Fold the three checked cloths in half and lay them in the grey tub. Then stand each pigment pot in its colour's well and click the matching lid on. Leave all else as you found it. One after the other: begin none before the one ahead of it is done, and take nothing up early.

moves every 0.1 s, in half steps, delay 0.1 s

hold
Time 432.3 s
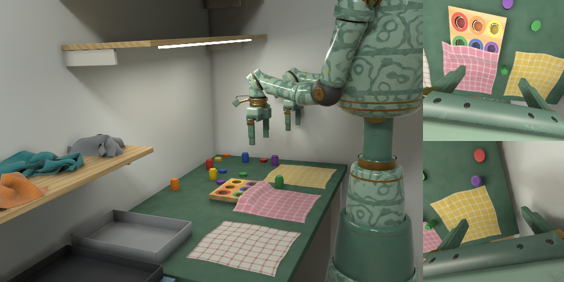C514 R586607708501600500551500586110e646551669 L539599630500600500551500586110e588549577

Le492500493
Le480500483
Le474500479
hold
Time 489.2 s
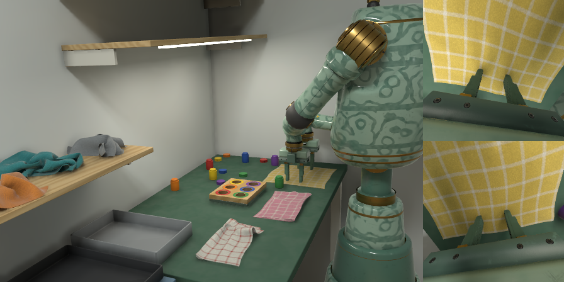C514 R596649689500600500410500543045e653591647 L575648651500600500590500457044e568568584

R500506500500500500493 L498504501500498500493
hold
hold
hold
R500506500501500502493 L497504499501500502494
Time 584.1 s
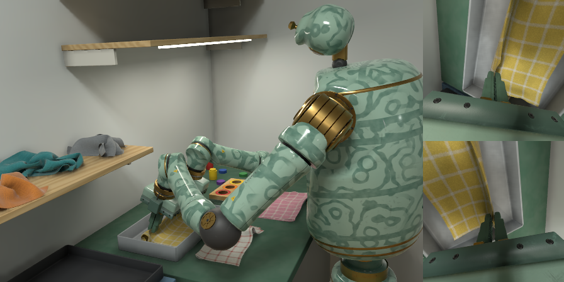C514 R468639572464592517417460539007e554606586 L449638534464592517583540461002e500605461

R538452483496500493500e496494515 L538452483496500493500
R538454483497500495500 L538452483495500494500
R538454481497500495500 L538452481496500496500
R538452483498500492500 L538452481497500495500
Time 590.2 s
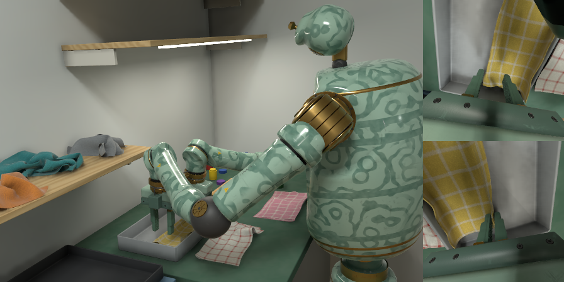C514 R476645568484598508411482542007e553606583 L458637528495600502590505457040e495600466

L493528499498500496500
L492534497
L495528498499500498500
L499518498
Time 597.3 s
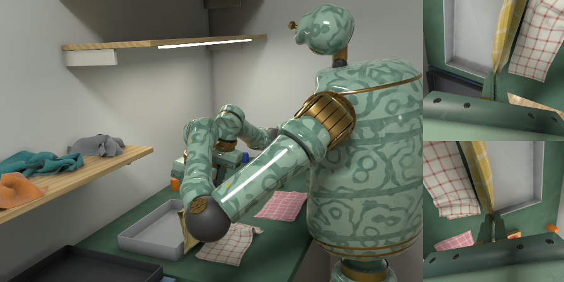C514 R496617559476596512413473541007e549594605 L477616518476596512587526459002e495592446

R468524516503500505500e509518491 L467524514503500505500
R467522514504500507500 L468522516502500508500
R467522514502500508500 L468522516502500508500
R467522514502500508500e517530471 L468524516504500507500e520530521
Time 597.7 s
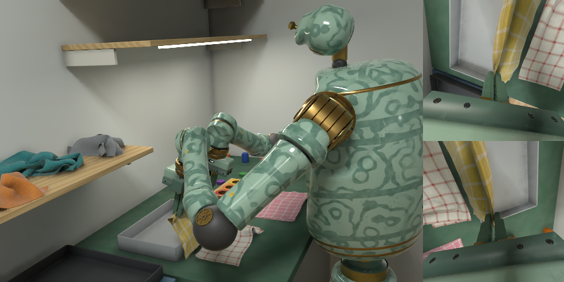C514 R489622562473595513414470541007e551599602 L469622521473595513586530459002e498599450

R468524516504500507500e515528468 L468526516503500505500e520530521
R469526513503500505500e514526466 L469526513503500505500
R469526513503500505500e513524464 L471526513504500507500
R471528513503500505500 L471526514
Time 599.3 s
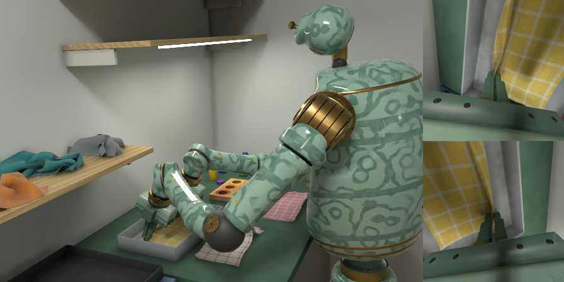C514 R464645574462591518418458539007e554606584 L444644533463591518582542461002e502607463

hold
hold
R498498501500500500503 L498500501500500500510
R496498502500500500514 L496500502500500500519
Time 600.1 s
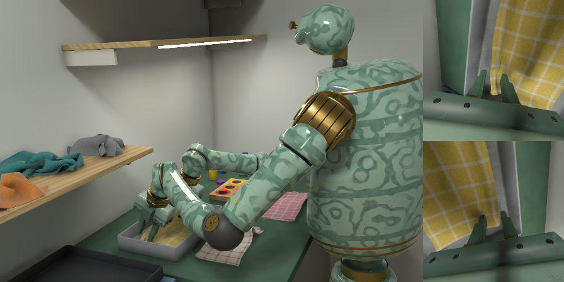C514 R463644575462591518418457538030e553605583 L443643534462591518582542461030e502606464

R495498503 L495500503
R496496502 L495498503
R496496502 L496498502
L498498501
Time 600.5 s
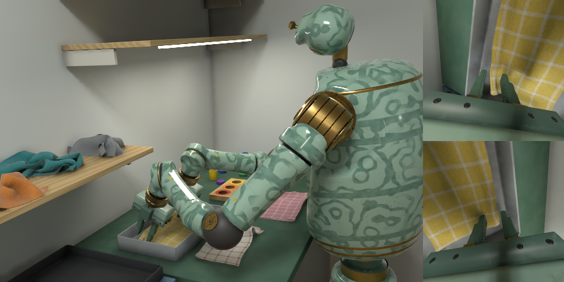C514 R462644575462591518418458539030e552605583 L442644534462591518582542461030e501606465

R500498500 L498498501
R500498500
hold
hold
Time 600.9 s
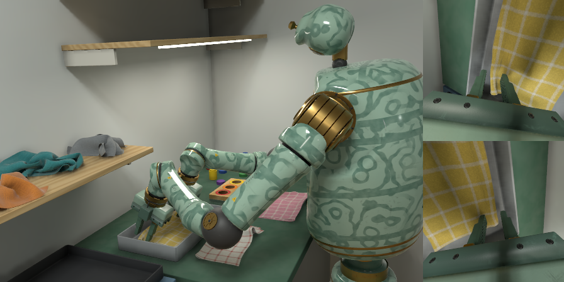C514 R461644576462591518418458538030e552604583 L442643535462591518582542461030e501606465

hold
hold
R502498499
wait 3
R504490498 L504488498
R509478496 L509478496
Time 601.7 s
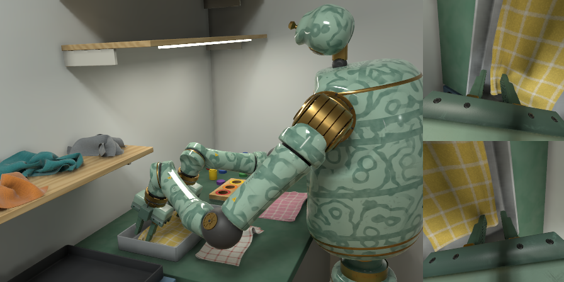C514 R462643575462591518418458539030e552604583 L442643535462591518582542461030e501606465

R518464491 L517464494
R528456488 L526454489
R538454483e506506526 L538454483
R546460477e508506529 L547460478
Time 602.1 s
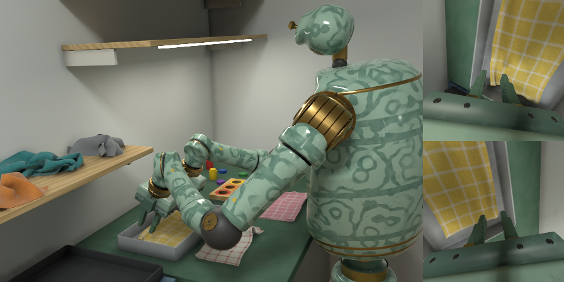C514 R465636574461590518418457538030e553605585 L445636533462591518582542461030e501605463

R554468473498500496500e511506526 L554466475499500498500
R562474471497500495500e511504526 L559472470497500495500
R565480469496500493500e509500527 L563480470496500493500
R567484469496500491500e505498527 L567486469496498491500
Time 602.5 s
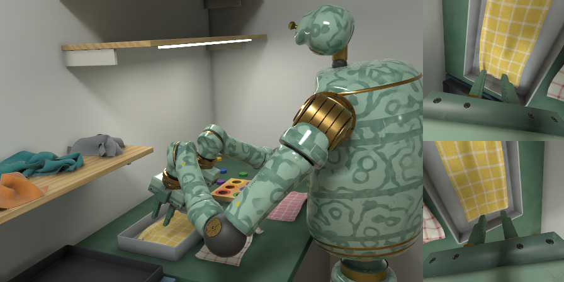C514 R478628568463591517418459539030e555607591 L458628527463591518582541460030e503606456

R567490469496500488500e502496526 L567490469495498489500
R568494470496502488500e500494527 L567494469495500489500
R566498471495500489500e501492524 L565498469495500489500
R562502471494500487500 L563502470494500487500
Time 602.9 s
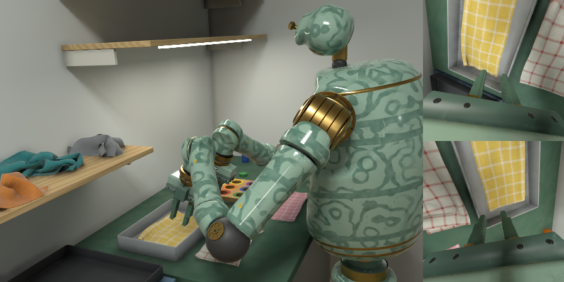C514 R491626562468594515416465540030e557606597 L471626521468594515584535460030e504605449

R547504478496500488500 L549504478495500489500
R530502485498500492500 L530504485496500493500
R514500493 L514502493497500495500
hold
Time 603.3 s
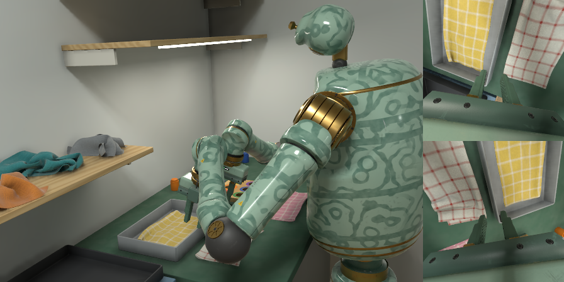C514 R501626557474596512413471541030e557605600 L481626516474596512586529459030e504602444

L502500499
hold
R502500499499500498500
R504508498498500496500 L503508501499500498500e506508504
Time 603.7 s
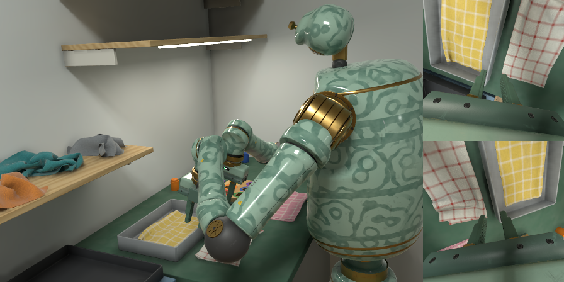C514 R501627557475596512413472541030e557605600 L482626516475596512587527459030e503602443

R505518497497500495503 L507518501497500495500e510512506
R509534496495500489500 L513532500495500489500e511514508
R512546492492500484504 L516546501492500484503
R513554491491500482500 L519554502493500481500
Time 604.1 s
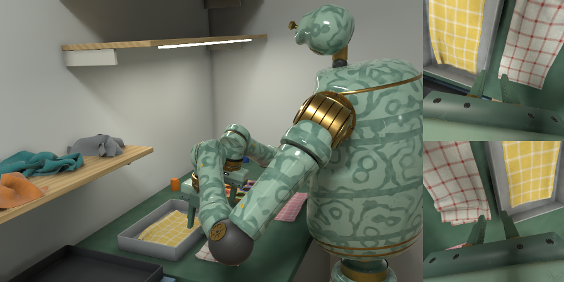C514 R502631556480597510412478542033e559608599 L483631516480597509588523458030e505604444

R514554493491500482500 L521552503493500481500
R513548494493500486500 L519546502492500484500
R509536496496500491500 L512536501495500489500
R504524498497500495500e507508492 L506524499e514516506
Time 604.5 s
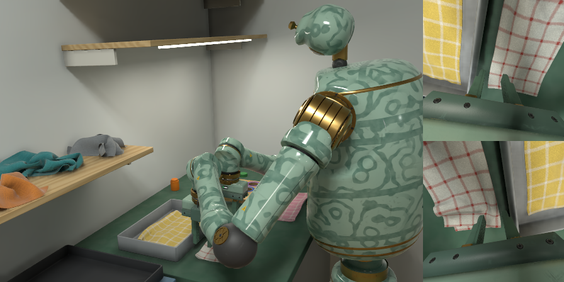C514 R505644554494600503410493543034e564613593 L487643516494600503590506457033e507607447

R502516499e505504497 L502516499
R500512500 L500512500
R500510500 L500510500
R500508500 L502508499
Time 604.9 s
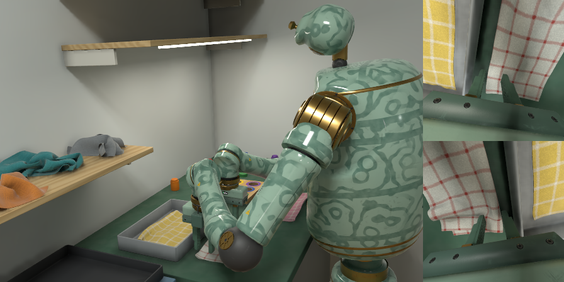C514 R506647554496600502410495543034e565615591 L488647516495600502590505457033e510610448

R500506500 L503506501
hold
hold
R498506501501500502497 L498506501500500500496
R496504502501500502493 L496504502500500500492
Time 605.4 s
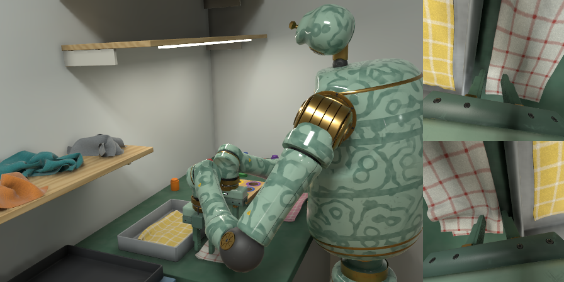C514 R506648554496600502410495543034e566615591 L488647516495600502590505457033e511610448

R495504503 L496504502501500502500
R493504504502500504496 L495504503502500504495
R493504504 L495504503
R495504503501500502497 L493504504
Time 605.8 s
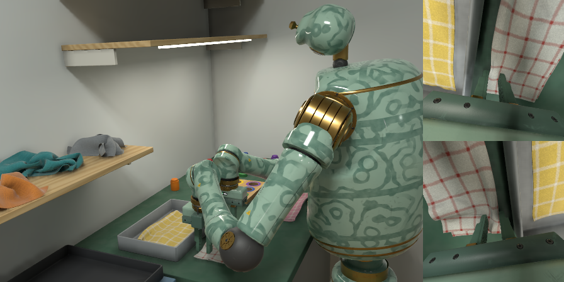C514 R505648554495600502410495542024e566615590 L487647516495600502590506457021e510610448

hold
R497504504
hold
hold
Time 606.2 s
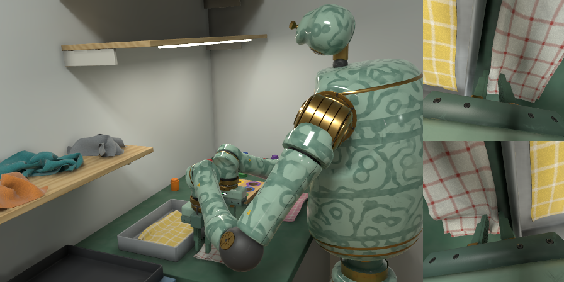C514 R505648554495600502410494542021e566615590 L487647517495600503590506457020e510610449

R497506504500502496500 L498506501497500495500
R497506504496502488503 L498506501494500487500
R496506502493500486500 L497506499493500486500
R500506500494500487493 L497506499494500487496
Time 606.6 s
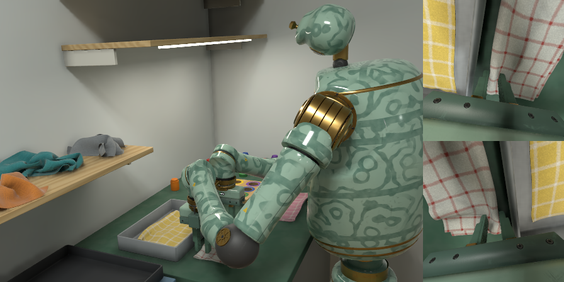C514 R504648555499600501410499543024e564614590 L487647517500600500590501457020e508609450

R503504501496500493500 L500504500496500493500
R503504501498500496496 L501504497498500496494
R503504501498500496500 L504504498
R504504500 L505504497499500498500
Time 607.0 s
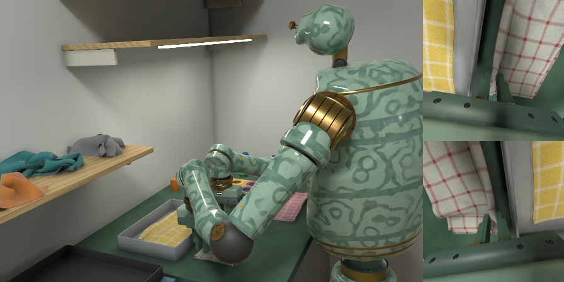C514 R505648554506600497410507543014e562613590 L487648517506600497590493457013e506607451

hold
R505504497502500499493 L503504496500500500493
R505504497502500499493 L504504496500500500493
R507504496 L506506495
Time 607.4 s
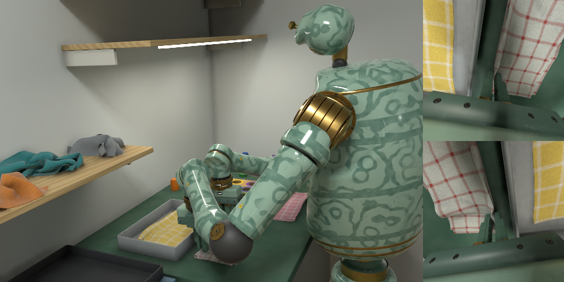C514 R505648554506600497410507543008e562613590 L487647517507600497590493457005e505607451

R507504496 L507508496
R508504498500500500500 L507508496498500501500
R508504498501500502500 L505506497499500503495
R506504499501500502500 L505504497502500504500
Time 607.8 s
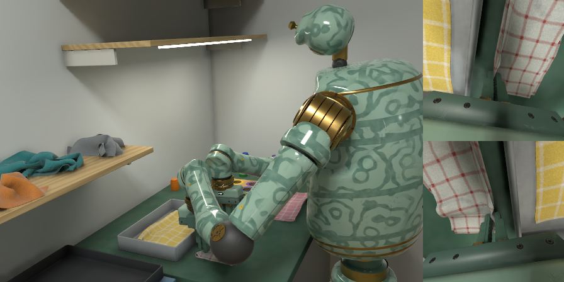C514 R506648554506600497410506543008e562613590 L488647516506600497590494457002e506607451

R504504498501500502500
L503504496
hold
hold
R504498500500500500500 L504498498500500500500
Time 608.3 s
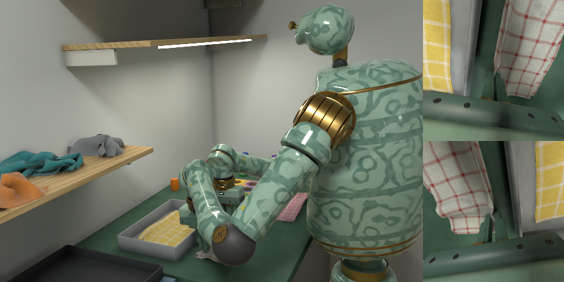C514 R506648554504600498410504543008e563613590 L488647516504600498590495457002e507608450

R506490499502500504500 L504490498502500504500e503502496
R505476497504500507500 L503474496502500508500e498496492
R505462497505500511495 L503460496504500512500
R504454498505500511500 L502454499506500513500
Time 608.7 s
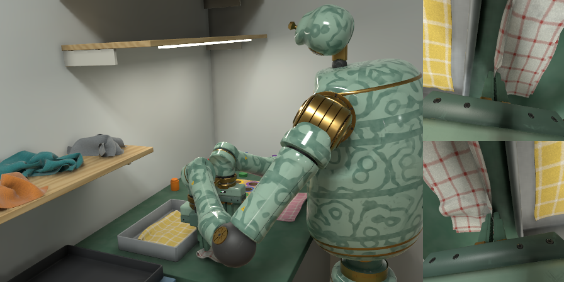C514 R506645554501600499410501543004e563613592 L488645516501600499590499457002e507608449

R504452498505500511500 L501454497506500513500
R504452498505500511500 L503454496505500511500
R504452498505500511500 L503452496505500511500
R504452498505500511500 L502450495505500511500
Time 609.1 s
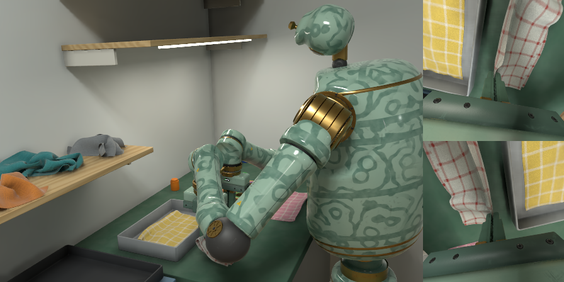C514 R507635553492600504410491543002e560609597 L489635515492600504590509457002e503603445

R503452496505500511500 L500452496505498511500e482476491
R500452496505500511500 L500452496504498509500e481474494
R497452499504500509500 L497452495503500510500e475460490
R496452500504500507500 L494452496503500510500e471452488
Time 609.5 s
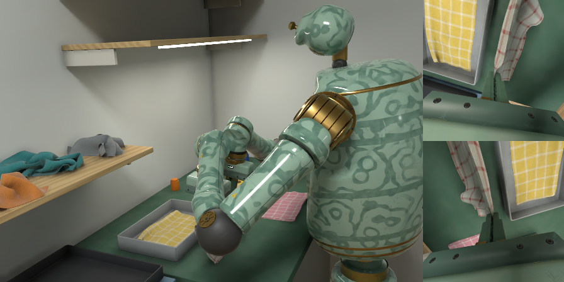C514 R507624552483598508411481542002e554601602 L489624515484598508589518458002e499597443

R493454499504500507500 L492454497504500507500e476458492
R487458500504500507500 L486458498503500505500
R483464502 L480464501503500505500
R486476503501500502500 L483476502
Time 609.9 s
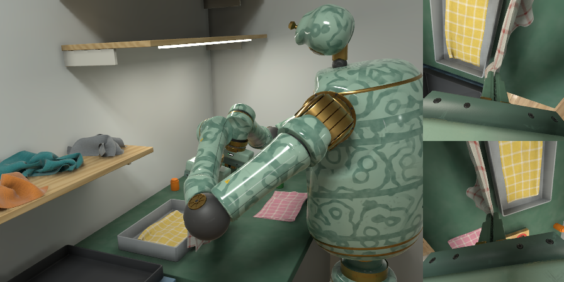C514 R505615552478597510412476542002e547592605 L487615514478597510588524458002e494587442

R490486503 L489484501
R494494501
R498498501 L497498499
hold
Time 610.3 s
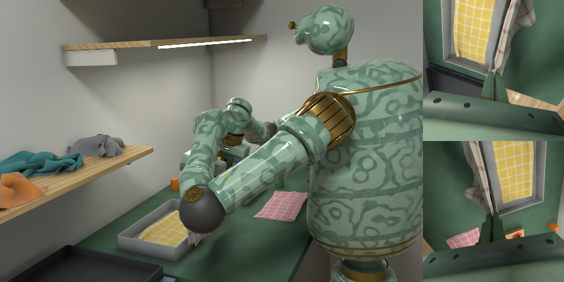C514 R502610552476597511413474541002e545588605 L484610514477597511587526459002e492585442

hold
hold
hold
hold
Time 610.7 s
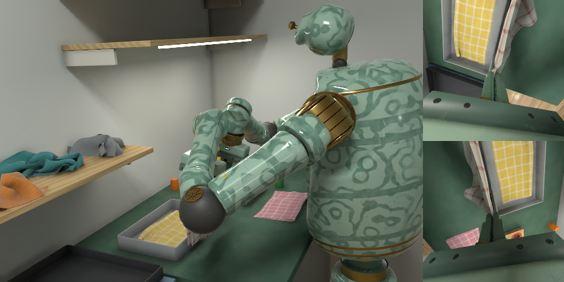C514 R502610553476597511413474541002e545588605 L484610514477597511587526459002e492585442

hold
hold
hold
hold
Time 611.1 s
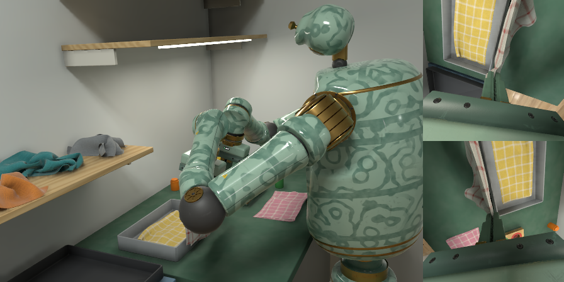C514 R502610553476597511413474541002e545588605 L484610514477597511587526459002e492585442

R496504502 L496504502
R491508504 L491508504
R482514509 L481514507
R475520513501500502500 L474520511501500502500
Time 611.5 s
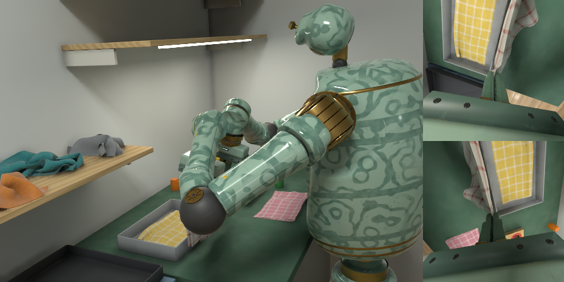C514 R501611553477597511413474541002e546589605 L483611515477597511587526459002e492586442

R471524514 L471524514
R471526514502500504500 L471524514e513536518
R470526515 L469524513500500504500
R468524516502500504500e509518491 L467524514501500506500
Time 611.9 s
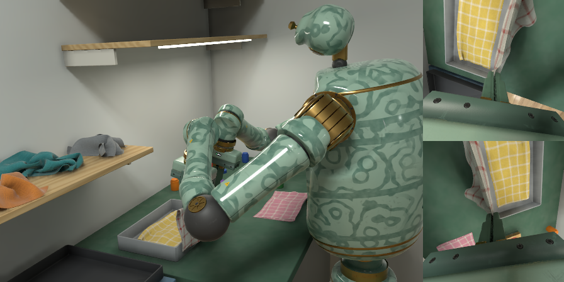C514 R495616556476596511413473541002e548594602 L477616518477597512587526459002e494592445

R466524517503500505500e509516491 L468524516504500507500
R468524516504500507500 L468522516504500507500
R468522516504500507500 L467522514504500507500
R467522514504500507500 L467522514503500505500
